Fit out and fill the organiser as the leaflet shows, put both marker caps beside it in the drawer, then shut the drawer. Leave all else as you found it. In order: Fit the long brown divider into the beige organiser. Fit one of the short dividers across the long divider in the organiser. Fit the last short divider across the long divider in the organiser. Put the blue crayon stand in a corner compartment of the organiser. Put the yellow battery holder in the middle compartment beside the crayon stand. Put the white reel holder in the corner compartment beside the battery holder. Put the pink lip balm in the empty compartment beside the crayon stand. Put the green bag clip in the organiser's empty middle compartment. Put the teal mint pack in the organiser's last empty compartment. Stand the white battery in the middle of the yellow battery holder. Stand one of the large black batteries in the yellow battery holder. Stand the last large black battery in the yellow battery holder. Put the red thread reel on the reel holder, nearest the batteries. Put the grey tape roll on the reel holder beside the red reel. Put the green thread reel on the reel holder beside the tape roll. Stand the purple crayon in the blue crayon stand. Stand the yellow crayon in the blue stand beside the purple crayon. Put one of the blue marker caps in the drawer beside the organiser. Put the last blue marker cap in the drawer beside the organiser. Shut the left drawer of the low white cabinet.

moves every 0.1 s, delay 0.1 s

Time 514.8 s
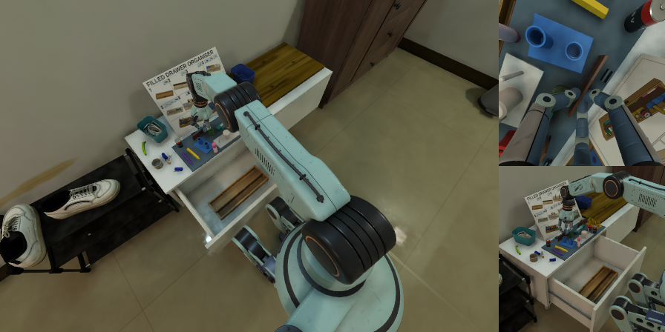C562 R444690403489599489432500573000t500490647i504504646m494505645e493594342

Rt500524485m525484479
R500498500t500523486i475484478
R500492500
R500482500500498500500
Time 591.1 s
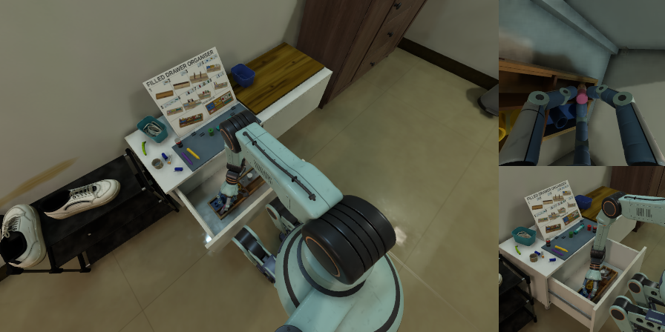C562 R469749322475577442424447462019t500482646i515509646m485508646e493616340

Rt500498500i502501500
Rt500499500i502501500m499501500
Rt500496500i505503500m496503500
Ri504502501m496502501
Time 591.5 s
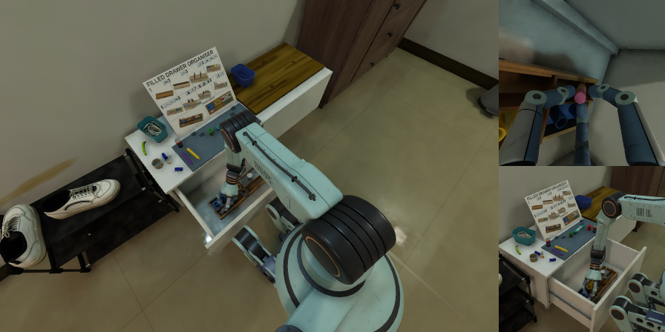C562 R469749322475577442424447462024t500480646i517510646m483510646e493616340

Rm497502501
hold
Rt500499500
hold
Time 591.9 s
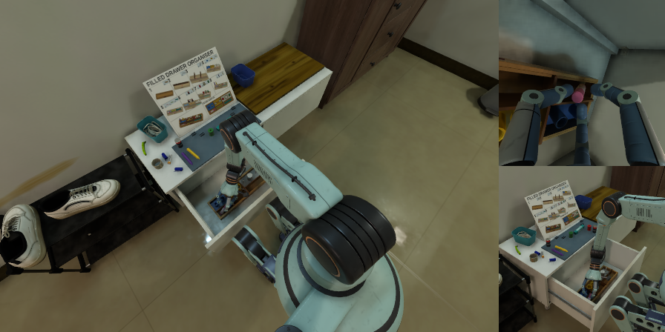C562 R469749322475577442424447462032t500476646i521512647m479512647e493616340

hold
hold
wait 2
R504495504t500504501i496497500m505497500
R509487508500502499500
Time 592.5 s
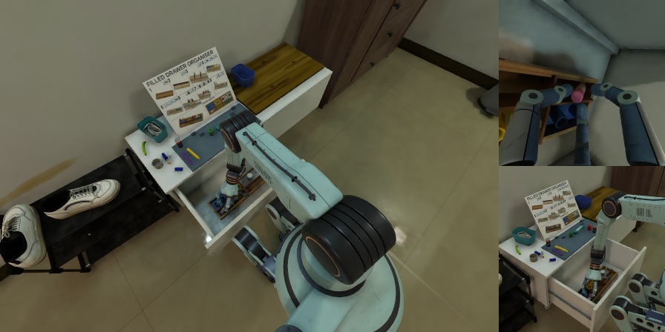C562 R469749322475577442424447462032t500475646i521512647m479512647e493616340

R509472508500507495500t500505500i496498500
R507458506500513490500t500504498i495498498m504498498
R504450503501518487500t500502500i499500500m501500500
R501447500501520486500
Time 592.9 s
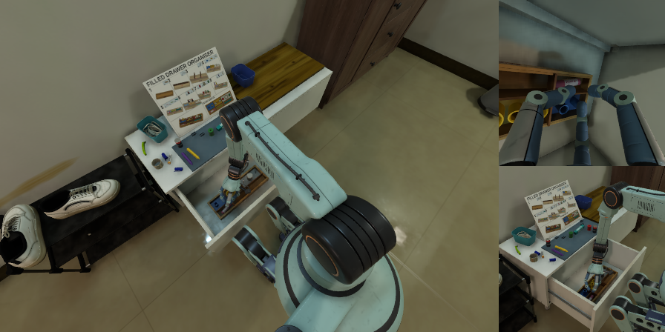C562 R472737325475579445417453471021t500481646i516509646m484509646e494603342

R500446499502520487500m499500501
R500446499503520488500
R498446499504521489500
R495448500506521490500
